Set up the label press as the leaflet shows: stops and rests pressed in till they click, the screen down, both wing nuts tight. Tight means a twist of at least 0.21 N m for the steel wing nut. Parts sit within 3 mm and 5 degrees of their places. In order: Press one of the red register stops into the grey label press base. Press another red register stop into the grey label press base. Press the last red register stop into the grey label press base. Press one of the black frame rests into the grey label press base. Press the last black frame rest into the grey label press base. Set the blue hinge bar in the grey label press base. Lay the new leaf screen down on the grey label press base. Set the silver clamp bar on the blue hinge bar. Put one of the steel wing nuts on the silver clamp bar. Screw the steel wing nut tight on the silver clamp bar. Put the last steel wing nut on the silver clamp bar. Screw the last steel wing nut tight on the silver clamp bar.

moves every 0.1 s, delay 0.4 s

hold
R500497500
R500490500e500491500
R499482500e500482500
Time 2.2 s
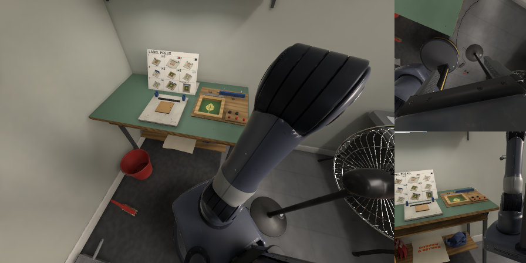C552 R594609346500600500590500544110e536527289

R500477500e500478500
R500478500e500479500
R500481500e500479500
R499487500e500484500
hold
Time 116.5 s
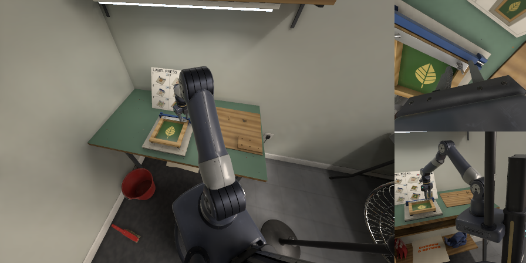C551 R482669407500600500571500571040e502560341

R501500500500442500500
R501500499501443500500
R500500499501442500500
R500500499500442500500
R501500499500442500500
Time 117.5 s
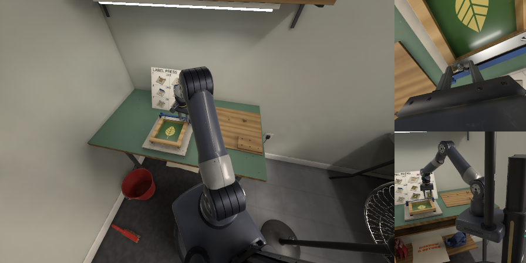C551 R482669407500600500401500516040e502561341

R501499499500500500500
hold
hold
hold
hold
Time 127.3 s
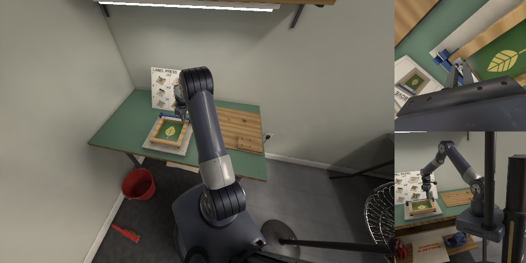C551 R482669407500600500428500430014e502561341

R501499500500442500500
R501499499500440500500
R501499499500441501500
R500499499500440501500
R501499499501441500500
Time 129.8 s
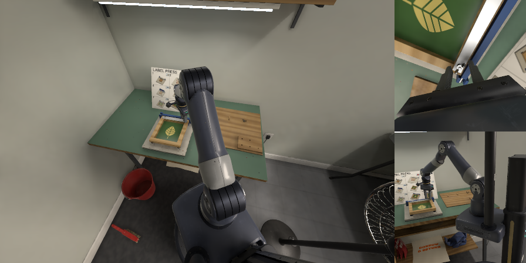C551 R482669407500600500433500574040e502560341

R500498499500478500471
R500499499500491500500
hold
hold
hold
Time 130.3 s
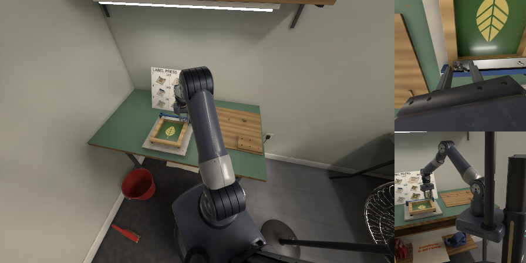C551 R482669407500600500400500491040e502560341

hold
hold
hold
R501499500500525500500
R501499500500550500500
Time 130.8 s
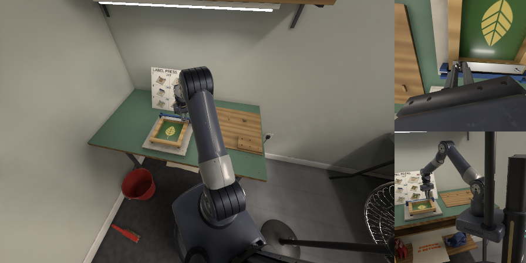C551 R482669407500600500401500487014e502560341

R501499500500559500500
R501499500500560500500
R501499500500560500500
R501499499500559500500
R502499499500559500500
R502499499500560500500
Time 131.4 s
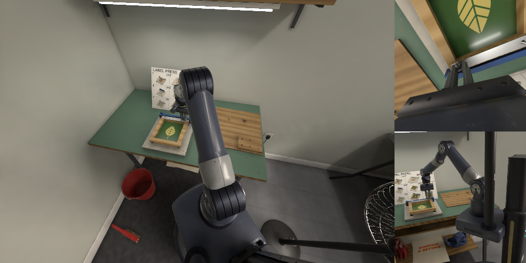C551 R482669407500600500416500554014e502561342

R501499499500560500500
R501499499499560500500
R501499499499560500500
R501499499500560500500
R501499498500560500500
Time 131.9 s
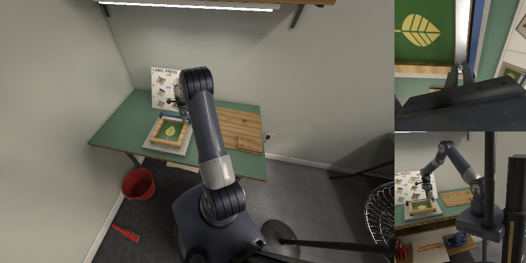C551 R482669407500600500512500599014e502560341

R501499498499560500500
R501499498499560500500
R501499498500559500500
R500499498500559500500
R500499498499560501500
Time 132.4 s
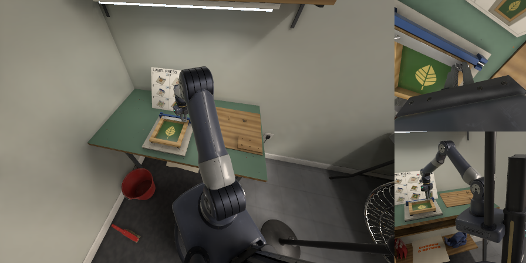C551 R482669407500600500595500532014e502561341

R500499498499560501500
R500499499499560500500
R500499499500560500500
R500499499500559500500
R499499499500559501500
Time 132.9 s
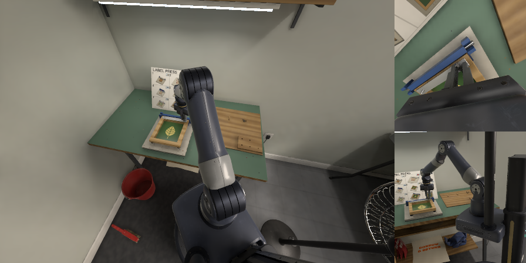C551 R482669407500600500570500429014e502560341

R499499499500560501500
R500499499500561500500
R500499499500557500500
R500499500500539500500
R501499500500517500526
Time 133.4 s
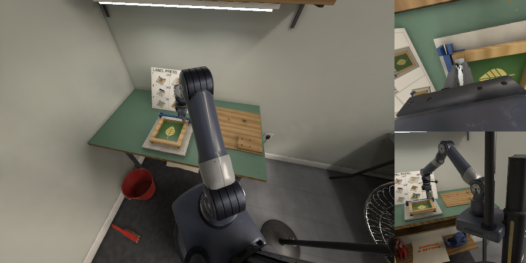C551 R482669407500600500466500406014e502560341

R501499500500484500500
R501499499500456500500
R500499499500443500500
R500499499500441500500
R501499499500441500500
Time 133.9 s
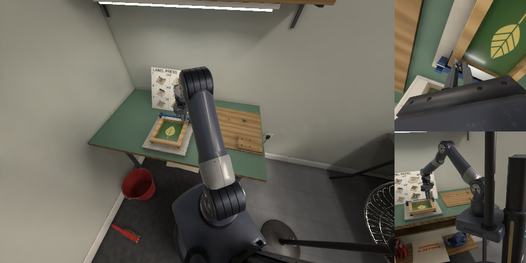C551 R482669407500600500415500447022e502561342

R501499499500440501500
R501499499500440501500
R501499499501440500500
R501499499501440500500
R500499499500440500500
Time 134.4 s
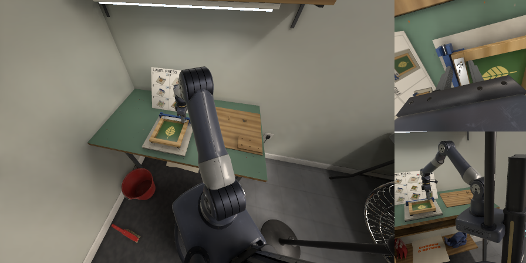C551 R482669407500600500505500400040e502561342

R500500500500441500500
R501500499500441500500
R501499499500440500500
R501499499501441500500
R500499499501440500500
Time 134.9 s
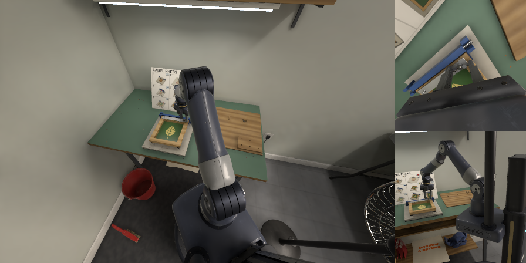C551 R482669407500600500592500462040e502561342

R500499499500440500500
R501499500500440500500
R501499500500441500500
R501499499501441500500
R501499499501441500500
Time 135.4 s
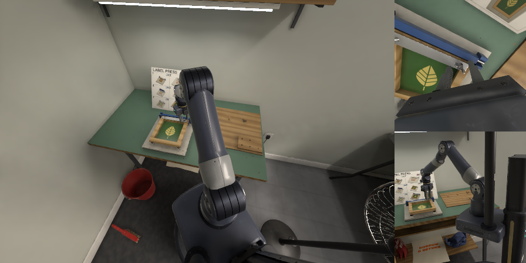C551 R482669407500600500574500567040e502561341

R501499499500441500500
R500499499500440500500
R500500499501441500500
R501499499501441500500
R501499499500441500500
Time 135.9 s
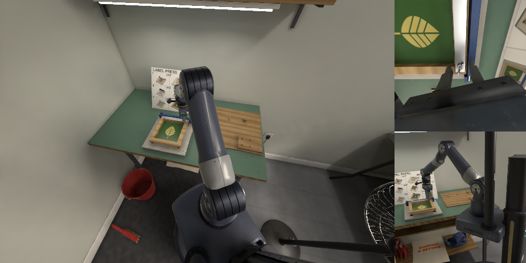C551 R482669407500600500472500596040e502561342

R500499500500444500500
R500500500500460500500
R501499499501478500460
hold
R501499499500498500500
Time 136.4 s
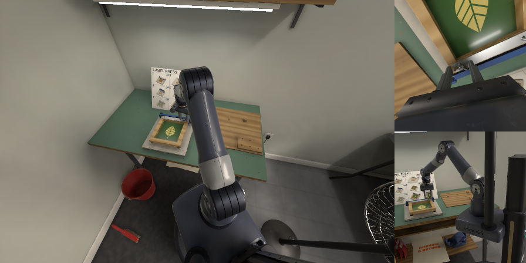C551 R482669407500600500401500517040e502561342

hold
hold
hold
hold
hold
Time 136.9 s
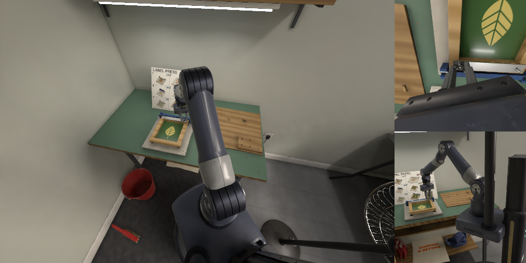C551 R482669407500600500401500487014e502561342

R501499499500522500500
R501499499500544500500
R501499499500551500500
R501499499500552500500
R501499499500551500500
R501499499500552500500
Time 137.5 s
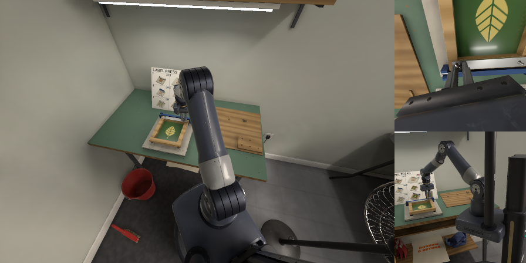C551 R482669407500600500402500519013e502561341

R501499499500552500500
R501499499500552500500
R501499499500552500500
R501499499499552500500
R501499499499552501500
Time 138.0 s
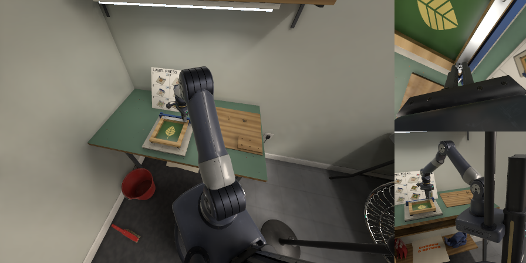C551 R482669407500600500462500592013e502560341

R501499499500552500500
R501499499500552500500
R501499499499552500500
R501499499499552500500
R500499499500552500500
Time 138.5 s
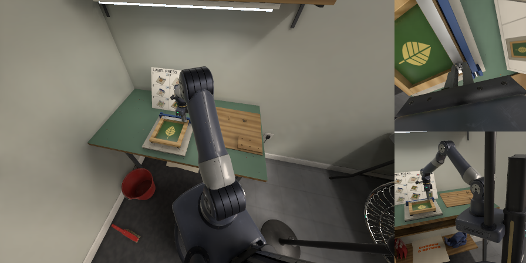C551 R482669407500600500555500583013e502560341

R500499499500553500500
R500499499500552500500
R500499499500552501500
R500499499500553501500
R500499499500552500500
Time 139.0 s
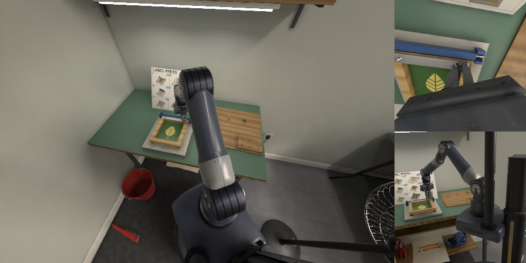C551 R482669407500600500600500500013e502561341

R500499499500552500500
R500499499500553501500
R500499499500551501500
R500499499500539501500
R501499499500481500500
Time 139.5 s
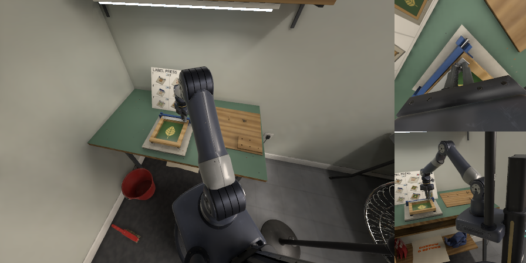C551 R482669407501600500557500418013e502561341

hold
hold
hold
hold
R500499499500500500519
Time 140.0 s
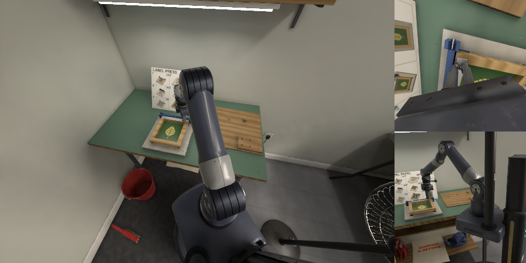C551 R482669407500600500538500407014e502561341

hold
hold
hold
hold
hold
R501496499
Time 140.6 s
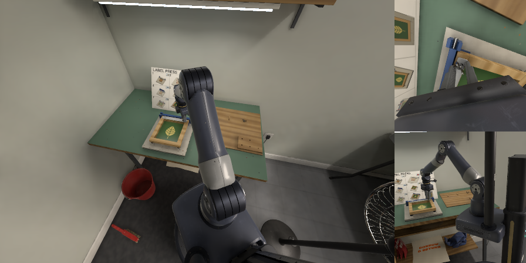C551 R482669407500600500538500407033e502561342

R501489499
R503484500
R507483500500499500500
R517486500500497500500
R530490501500495500500
R542495503500494500500
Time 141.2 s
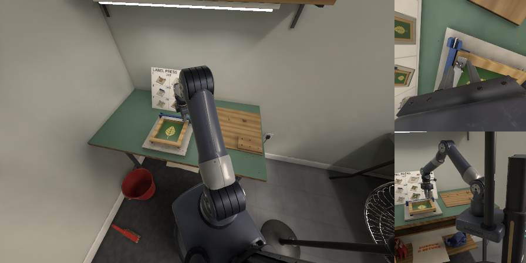C551 R482666407500600500538500407033e502559340

R550498504500492500500
R556499504500490500500
R557499504501490500500
R557499504501491500500
R556499504500491499500
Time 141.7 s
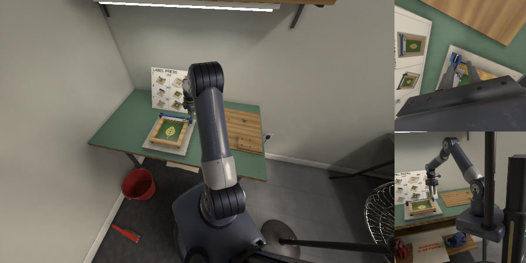C551 R500661408500600500547500412033e511555339

R556499504500490499506
R556500503500490500500
R556500503500491500500
R555500504500491499500
R557499504500490499505
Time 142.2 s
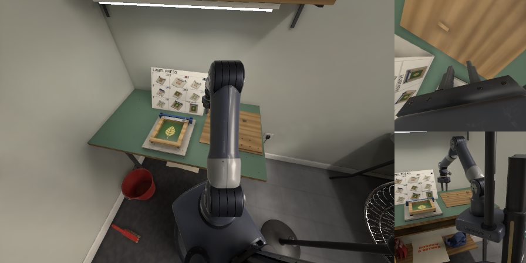C551 R530661410500600500563500422037e526555340

R556499504500491500500
R556499504501492500500
R556499504501493499500
R550503503500495499500
R543510502
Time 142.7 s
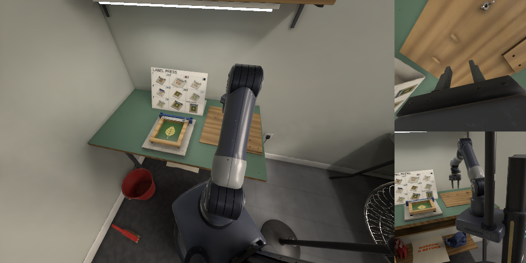C551 R561661412500600500575500434044e541560342

R533518502500500500505
R523527502
R514528501
R507520500
R503511499
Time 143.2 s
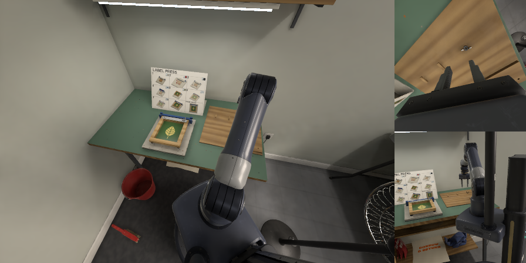C552 R582667417499600500581500441046e550570347

R501504499
R500501499
R499500499500500500503
R499500499500500500503
R500499500500500500494
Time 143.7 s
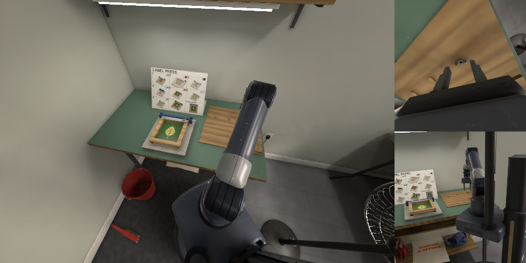C552 R586676417500600500580500441049e554577350

hold
hold
hold
R499499499
R499500499
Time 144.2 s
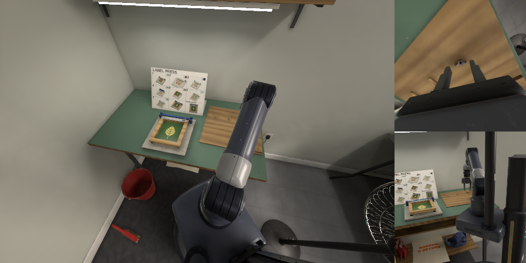C552 R586677417500600500580500441046e554577350

R500505499501501500500
R502511499501502500500
R502512499
R501509499500501499500
R500505499
R499502499500500500500
hold
R500499499500500500460
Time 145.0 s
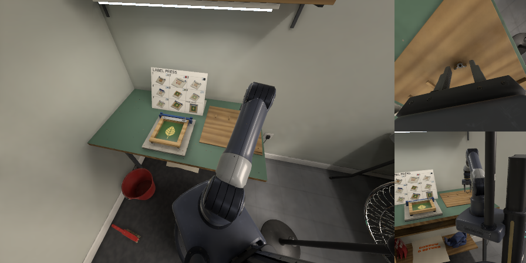C552 R586681417500600501579501439046e554579351

R500499499500500500460
R499499499500500500460
R499499499500500500464
hold
hold
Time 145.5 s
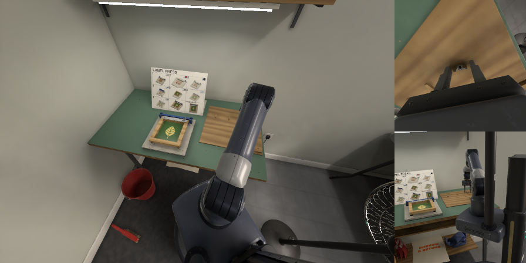C552 R587682417500600500579500439041e554580351

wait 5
R499499499
hold
hold
hold
R499492500
R499483500
R498471499
R495463499500498500500
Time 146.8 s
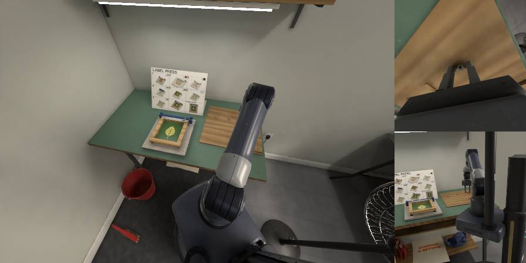C552 R586682417500600500579500439031e554580351

R489458499500496500500
R482459499500492500500
R469470498500485500500
R457481498500479500500
R449491498500475500500
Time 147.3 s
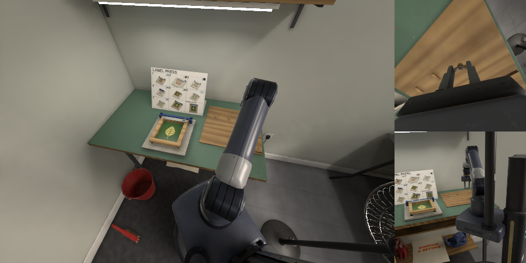C552 R584666417500600501581500441031e551571347

R447497499500473500500
R446500499500472500500
R445500498500471500500
R445499498500471500500
R445499498500472501500
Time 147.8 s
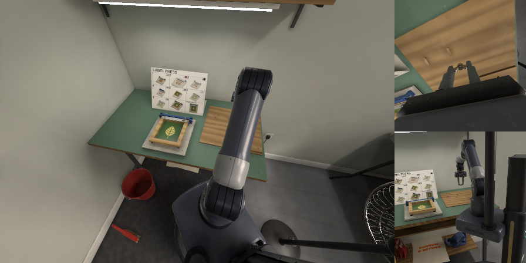C552 R561657417500600501597500477031e539561344

R446499499500472501500
R446499499500472500500
R445499499500472500500
R446499498500473500500
R447499498500473500500
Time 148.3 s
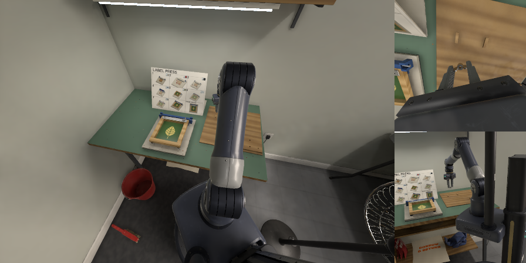C551 R536657414500600501595500530031e529556341

R446500498500472501500
R446500499500472501500
R447499499500473500500
R447499498500473500500
R447499498500473501500
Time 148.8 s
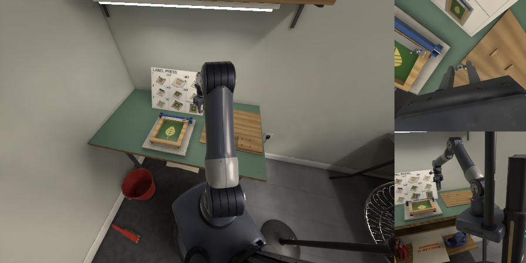C551 R506657414500600500567500574031e515556341

R446499499500473501500
R446499499500474500500
R446499498501479500500
R449500498501487501500
R456502499500494501500
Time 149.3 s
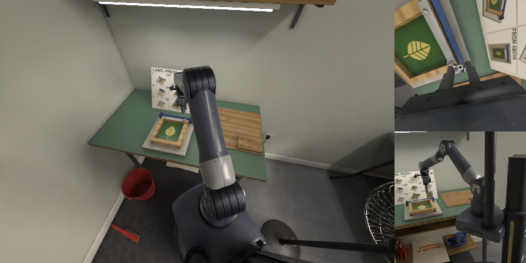C551 R477657415500600500521500598031e501561342

R465505499
R477505499
R488504499
R495503500
R498501500
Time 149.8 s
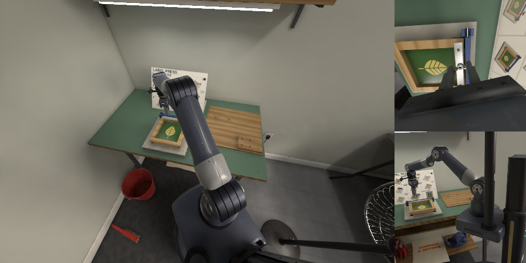C551 R451658415500600500499500600031e487571343

R500500500
hold
hold
R501499499
hold
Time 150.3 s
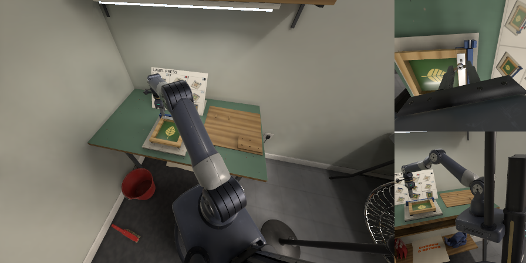C551 R447660415500600500499500600031e485573344

hold
hold
R502499499
hold
R501499500
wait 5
